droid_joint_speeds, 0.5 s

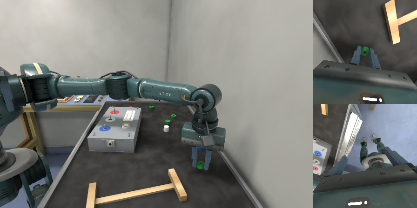R joints 126 7 -81 97 -52 97 -84, 284 52 1300, 0 0 -100, 0 -100 0, 110. L joints 96 38 -94 30 -89 91 104, 607 476 1118, 5 4 -100, -93 -37 -6, 23. Torso joints 500. Base. Camera 778 105 1457, -65 66 -37, 70 71 3

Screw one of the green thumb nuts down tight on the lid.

[0.00, 0.00, 0.00, -0.01, 0.00, 0.01, -0.01, 0.00, 0.36, 0.39, -0.09, 0.83, 0.09, 0.30, 0.56, 0.89, -0.003, 0.000, 0.000, 0.000]
